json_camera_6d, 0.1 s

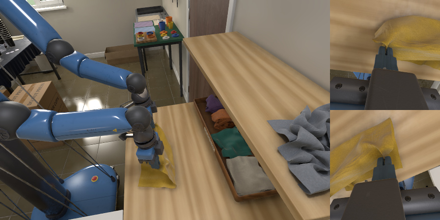R -34 194 644, 19 76 62, -20 65 -73, 2. L -61 67 797, 20 73 65, 11 64 -76, 2. Base. Camera 668, -8 -76 -65
{"right": {"position": [-0.034, 0.194, 0.644], "rotation": [0.962, -0.015, -0.274, -0.199, 0.651, -0.733], "gripper": 0.002}, "left": {"position": [-0.061, 0.067, 0.797], "rotation": [0.974, -0.221, -0.049, 0.108, 0.642, -0.759], "gripper": 0.002}, "base": [0.000, 0.000, 0.000]}

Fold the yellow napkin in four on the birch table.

{"right": {"position": [-0.045, 0.208, 0.654], "rotation": [0.973, -0.028, -0.230, -0.156, 0.655, -0.739], "gripper": 0.004}, "left": {"position": [-0.073, 0.082, 0.806], "rotation": [0.970, -0.242, 0.003, 0.159, 0.628, -0.762], "gripper": 0.000}, "base": [0.000, 0.000, 0.000]}
